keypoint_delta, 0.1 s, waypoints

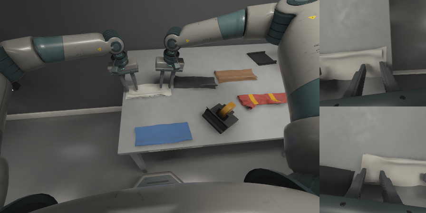R 32 501 500, -10 99 1, -99 -10 -6, 38. L -154 502 482, 9 100 3, -99 10 -14, 38. Base. Head -6 54. Camera 1386, 0 82 58, 100 0 0

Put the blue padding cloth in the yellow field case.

R502492495496499503505499516 L502491495502499506490500517 B500500500
